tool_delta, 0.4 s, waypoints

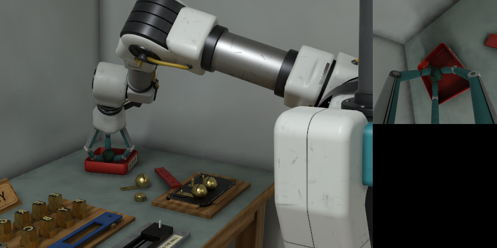R -186 501 1490, -10 78 62, 12 63 -77, 27, tips 0 -17 199, 19 11 199, -17 11 200. Base. Camera 534, 1 27 96, 100 -3 0

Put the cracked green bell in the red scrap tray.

R500500498500500500503t500498500i501501500m499501500
